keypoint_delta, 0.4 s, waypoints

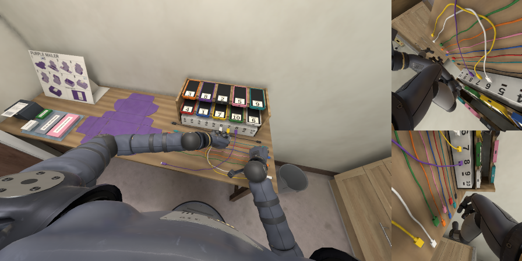R 317 604 245, 65 76 0, -1 1 100, 13, tips 17 27 107, 17 67 108, 6 43 74, -10 40 66, -21 39 60. L 138 533 362, 49 20 85, -67 -53 51, 0, tips 21 -44 80, 18 -48 125, 6 -44 75, -10 -40 66, -22 -39 60. Base. Head 14 55. Camera 667, 0 82 57, 100 0 0

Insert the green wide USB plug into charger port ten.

R520530495478513480494508487t500500500i499500500m500500499r500500499l500500500 L500500500t500500500i500499500m500500501r500500500l500500500 B500500500 E501500
